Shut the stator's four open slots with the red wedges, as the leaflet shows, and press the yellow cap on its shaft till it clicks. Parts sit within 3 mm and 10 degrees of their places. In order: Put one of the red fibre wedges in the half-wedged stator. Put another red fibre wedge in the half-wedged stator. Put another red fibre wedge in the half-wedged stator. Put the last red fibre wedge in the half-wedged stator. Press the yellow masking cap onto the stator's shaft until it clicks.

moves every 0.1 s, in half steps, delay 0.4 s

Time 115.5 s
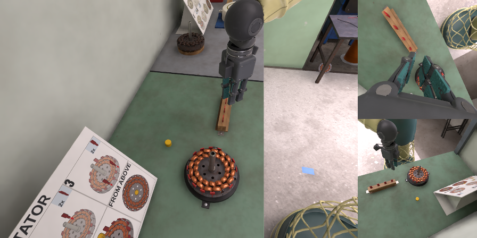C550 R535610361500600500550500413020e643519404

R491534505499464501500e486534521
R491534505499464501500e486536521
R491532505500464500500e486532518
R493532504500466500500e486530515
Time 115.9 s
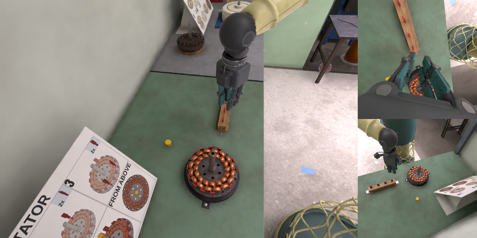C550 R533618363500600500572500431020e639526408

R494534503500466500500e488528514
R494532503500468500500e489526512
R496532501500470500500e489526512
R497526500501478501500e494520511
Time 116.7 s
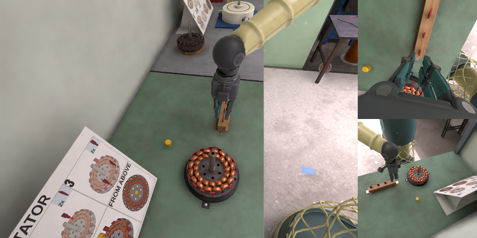C550 R530632364500600500596500473020e634538414

hold
hold
R501508499
R504518496500502500500
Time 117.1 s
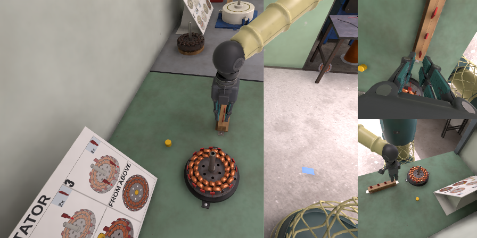C550 R530634364500600500597500476020e633540415

R504528496
R503532497
R501526499
R500516500
R499508499
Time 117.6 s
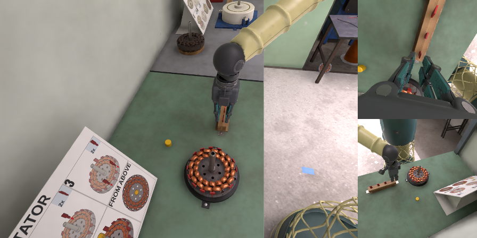C550 R531637364500600500597500475020e633540415

R499502499
hold
R500498500500500500480
hold
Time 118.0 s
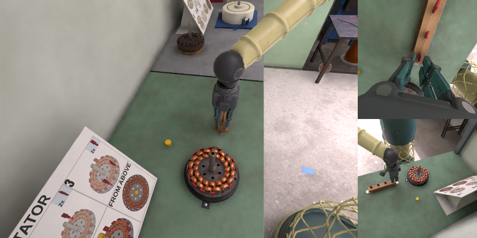C550 R531642364500600500597500475020e631542415

hold
hold
hold
hold
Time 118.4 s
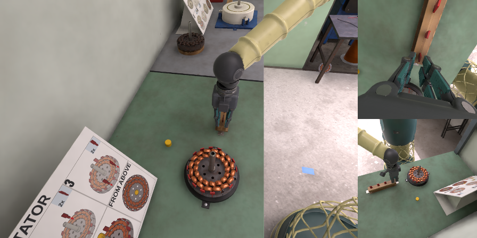C550 R531642364500600500597500475014e631542415

R500488500
R500470500
R501442499e517482498
R500424497e521476497
R495432494e512476492
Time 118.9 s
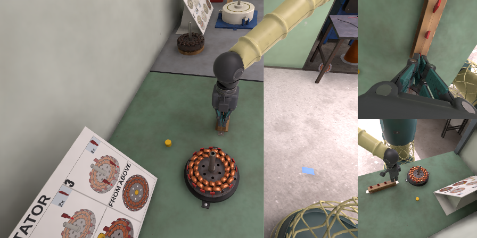C550 R531642364500600500597500475002e632541415

R487454485500502500500
R472480466500506500500
R455494447500508500500
R441502429500508500500e429500448
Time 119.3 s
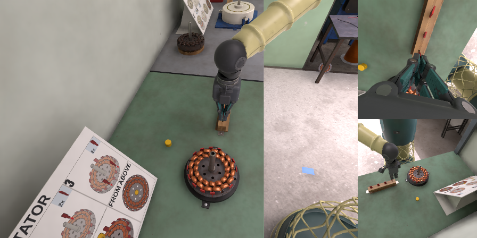C550 R531629364499600500597501475002e635536414

R432504419500508500500e421506442
R429506416500508500500e421508436
R431506417501510501500e424508434
R433506420500510503500
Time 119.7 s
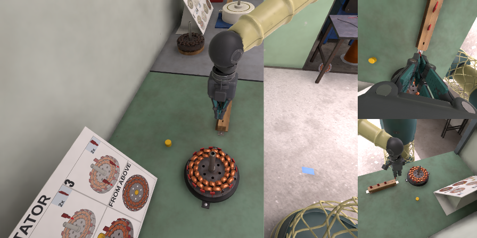C550 R523625355500600500596500470002e625534405

R439506426500508503500
R451508439500508503500
R460508453499508501500e461514460
R472506466499508501500e473514473
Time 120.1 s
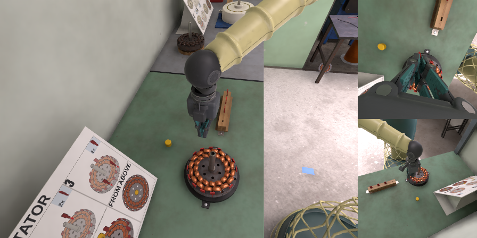C550 R508626337501600500593499464002e608536391

R481506479e483508481
R493506490501502501500e492502491
R497506497500502500500
hold
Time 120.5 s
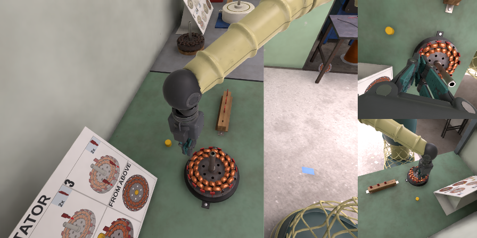C550 R498628324500600500591500458002e599539381

R500504500
hold
hold
hold
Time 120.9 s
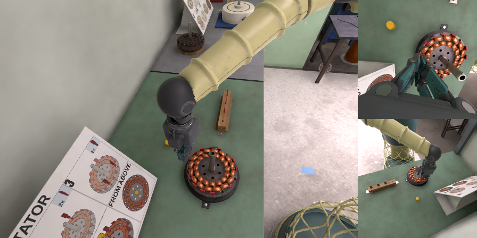C550 R496629322500600500590500456002e597539380

R502510496
R505520493
R505522493
R504518496
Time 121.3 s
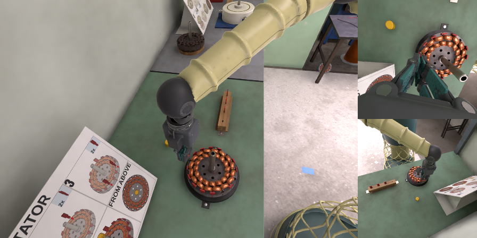C550 R496629322500600500590500456002e597539380

R503516497
R500516500
R500520500
R500524500
